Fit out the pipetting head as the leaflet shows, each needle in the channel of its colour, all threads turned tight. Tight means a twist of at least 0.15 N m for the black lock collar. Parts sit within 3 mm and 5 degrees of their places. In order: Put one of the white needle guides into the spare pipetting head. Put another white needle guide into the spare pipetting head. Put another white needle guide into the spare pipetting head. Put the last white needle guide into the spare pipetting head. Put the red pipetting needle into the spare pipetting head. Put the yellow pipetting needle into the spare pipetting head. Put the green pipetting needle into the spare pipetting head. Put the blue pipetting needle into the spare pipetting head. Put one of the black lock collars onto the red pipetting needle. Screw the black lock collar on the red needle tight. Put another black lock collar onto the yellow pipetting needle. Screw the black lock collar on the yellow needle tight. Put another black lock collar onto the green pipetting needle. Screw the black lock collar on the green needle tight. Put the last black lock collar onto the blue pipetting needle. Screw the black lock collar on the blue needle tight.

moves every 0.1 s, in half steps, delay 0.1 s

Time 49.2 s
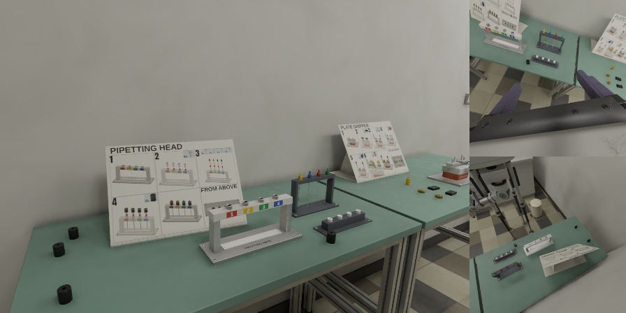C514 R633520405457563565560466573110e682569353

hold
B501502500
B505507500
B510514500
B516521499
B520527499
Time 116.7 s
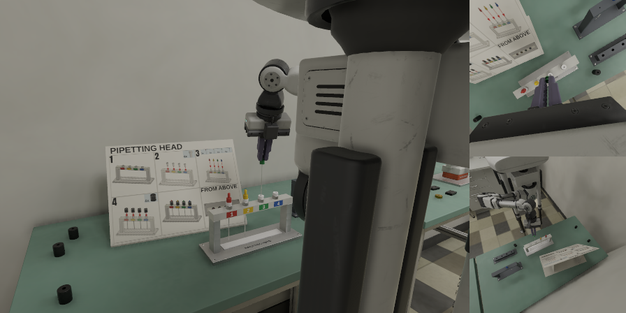C514 R517552444494594534599500517005e605515395

R500556498
R500556498
R500556500
R500554500e506520499
R500548500
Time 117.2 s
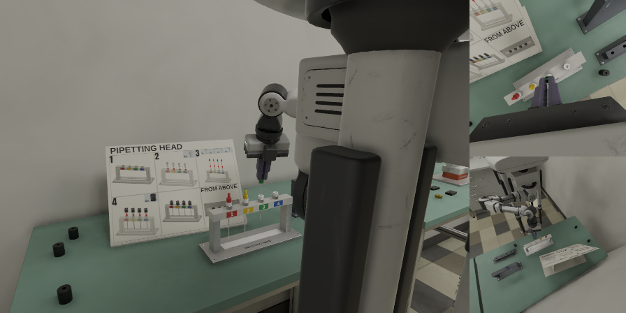C514 R517566443494594533599501517005e606522396

R500538500502500500519
R500522498
R502510498500500500500
R500500500
hold
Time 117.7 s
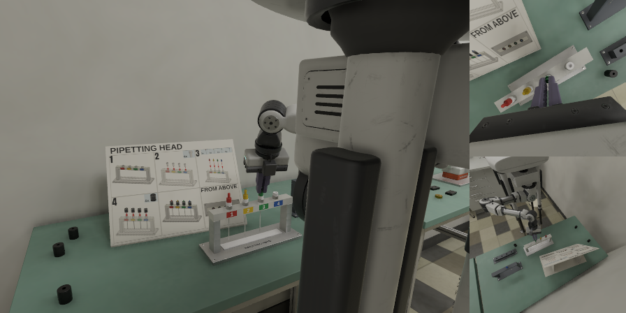C514 R517574443494594534598500517011e607525396

hold
hold
hold
R502478502
R508456506500502500500
R527444529500506500500
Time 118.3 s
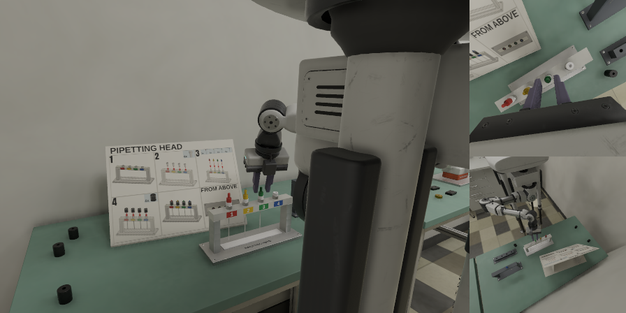C514 R517573443494594534598500517024e607524396

R546446551500510500500
R563458572500514500500e510484481
R571472580500516500500e507490486
R577486585500516500500e506500490
R577494587500516500500e503508497
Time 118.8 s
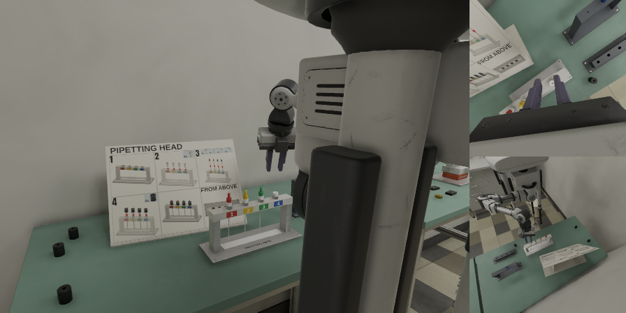C514 R529561457497594534600500508024e609520392

R577502589502518500500e500508502
R577508587502518498500e497506507
R577514585502516498500e494510512
R577520585502516500500e491514516
R575530586502516500500e488518521
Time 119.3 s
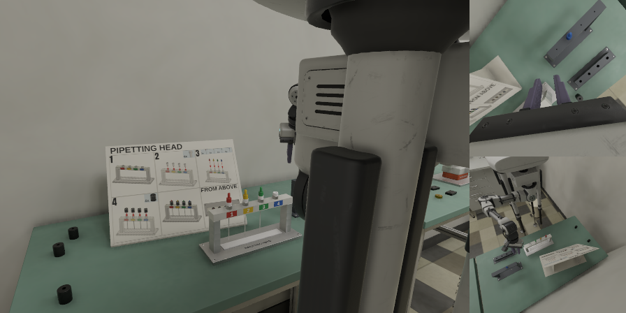C514 R549562479502594534600500493024e608522393

R572540582502516500500e487522523
R558552569502514500500e487526523
R547562553502510500500
R525558531502506500500
R509546512
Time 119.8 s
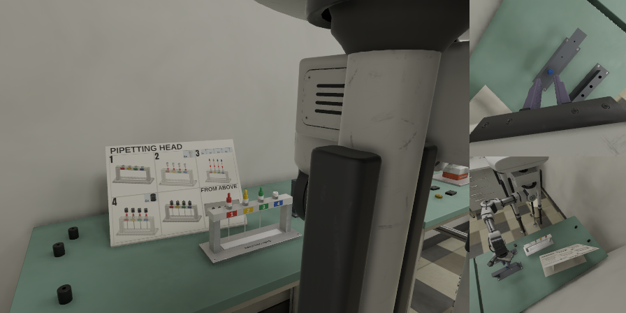C514 R566573497507594534598500481024e605529399

R498526502
hold
hold
R500500500
R500500500500500500475
hold
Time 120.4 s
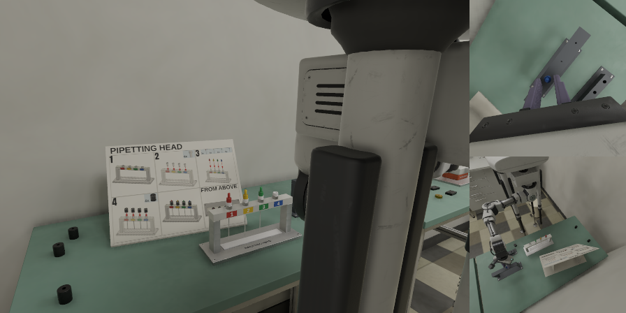C514 R567580499507594534598500480024e605532399

hold
hold
hold
hold
R500496500
R500478500
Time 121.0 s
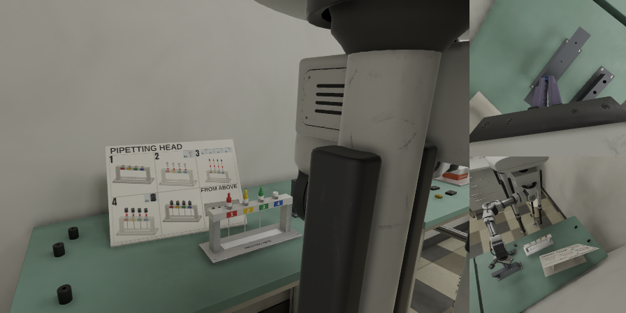C514 R567580499507594534598500480005e605532399

R500452500
R500422500e492454502
R500404498
R498390498
R498390498
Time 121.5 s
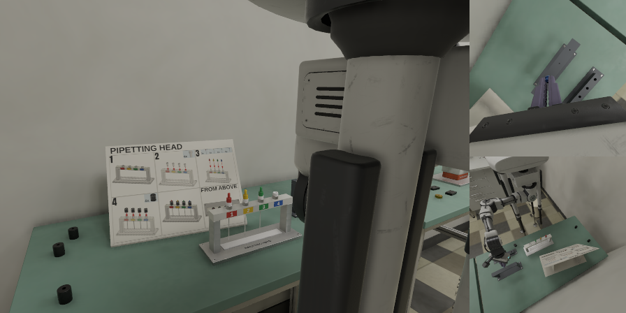C514 R567563499507594534598500480005e604525399

R500390498e479442507
R497392497e478440503
R485398481500496498500e483444498
R469414464500494500500e492456490
R454438441500490500500e505464476
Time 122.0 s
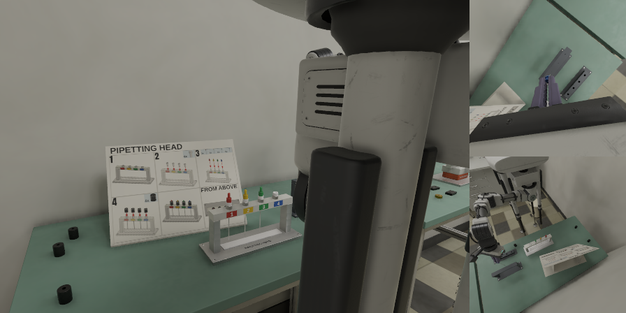C514 R565536496507594534598500481005e600511400

R442462425498488500500
R434484414498488500500
R431500411498488500500e521498473
R433514412498486500500e521500473
R433522412498486500500e518504478
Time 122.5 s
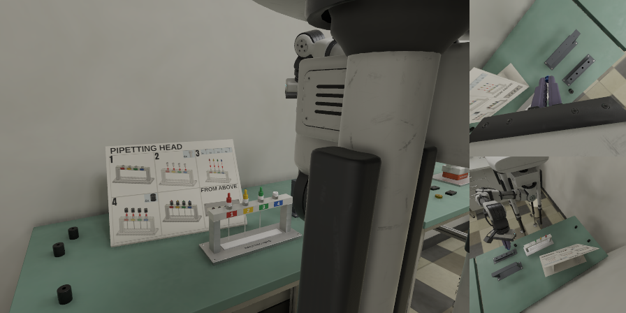C514 R549529476503594535600500491005e603506393

R434530414498486500500e515510484
R434538416498488500500e512512489
R437546422498488500500e511514493
R445552428498490500500e508516498
R460548450498492500500e506516501
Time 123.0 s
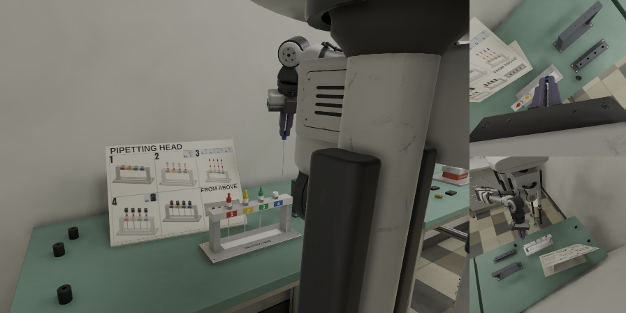C514 R533537455500594535600499503005e606508389

R477542468e506516501
R489526486e504510501
R497510497500498500500
R500500500
hold
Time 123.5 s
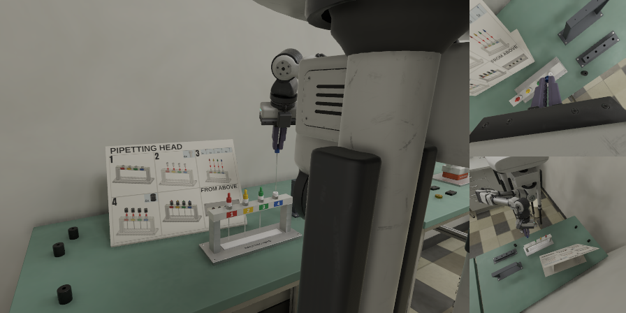C514 R529544450498594534600499506005e608510389

R500500500
R500504500
R498508502
R498510502
R500512500
R500512500
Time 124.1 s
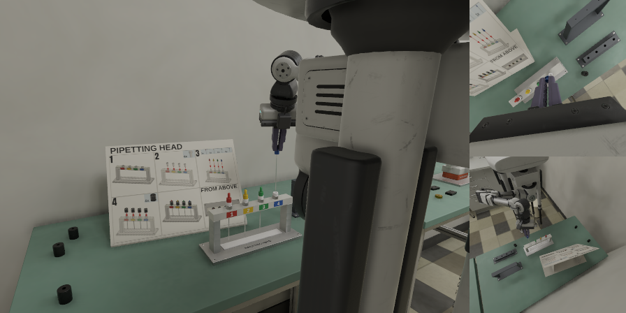C514 R528546450498594534600499506005e608511390

R500512500
R500510500
R500510500
hold
hold
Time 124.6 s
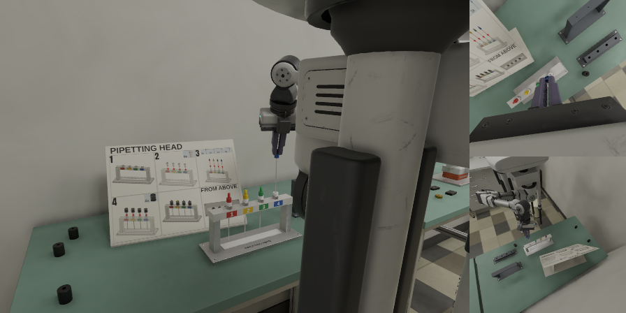C514 R528548450499594534600499506005e608513390

hold
R500518500
R500536500e506514499
R500550500e508520498
R502552498e508522498
